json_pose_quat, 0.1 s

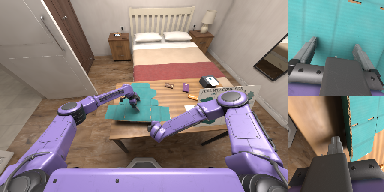R 378 -63 35, 49 6 -87, 87 -5 48, 0. L 571 50 19, -1 -34 -94, -100 4 0, 93. Base. Head 0 52. Camera 122 0 716, 62 0 -79, 0 -100 0
{"right": {"position": [0.378, -0.063, 0.035], "rotation": [0.152, 0.694, 0.674, 0.203], "gripper": 0.000}, "left": {"position": [0.571, 0.050, 0.019], "rotation": [0.124, 0.682, -0.710, 0.120], "gripper": 0.093}, "base": [0.000, 0.000, 0.000], "head": [-0.001, 0.907]}

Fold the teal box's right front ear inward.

{"right": {"position": [0.396, -0.096, 0.022], "rotation": [0.160, 0.692, 0.673, 0.206]}, "left": {"position": [0.570, 0.049, 0.010], "rotation": [0.124, 0.682, -0.711, 0.119], "gripper": 0.094}, "head": [0.001, 0.907]}
